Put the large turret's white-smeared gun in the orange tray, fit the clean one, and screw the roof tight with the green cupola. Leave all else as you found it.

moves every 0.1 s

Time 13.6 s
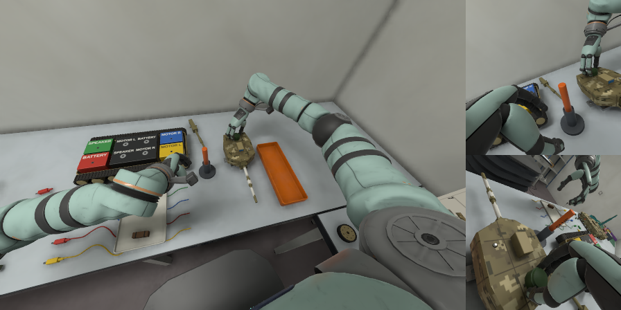C552 R509615368500600500424500435025t512519604i517557605m503556605e567566327 L473599314540589523539507408046t512490604i518431605m503431605e395579261 E478543

R500498499500531500500t501499500i500502500m500501500
R500498499500542500500t501499500i500502500m500502500
R501498499500551500500t501499500i500502500m500502500e541493486
R501498499500554500500t501496500i500505500m500507500
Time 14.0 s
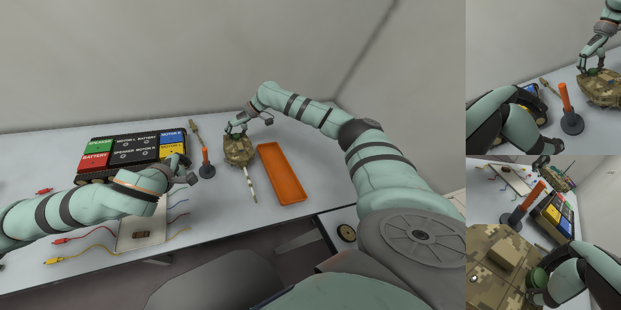C552 R509615369501600500400501501030t512517605i517561605m503559605e583565322 L473599314540589523539507408046t512490604i518431605m503431605e395579261 E478543

R500499499501555501500i500506500m500507500
R499499499501554501500i500504500
R499498498500551501500t500499500
R499498499500552501500
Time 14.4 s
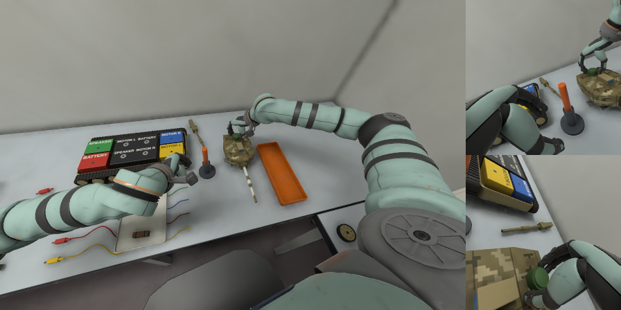C552 R509615369501600499431501573039t513513605i518565605m503565605e591559320 L473599315539589523539507408046t512490604i518431605m503431605e395579261 E478543

R499498500501554500500
R500498500501555500500
R500498500501555500500
R500498499501555499500
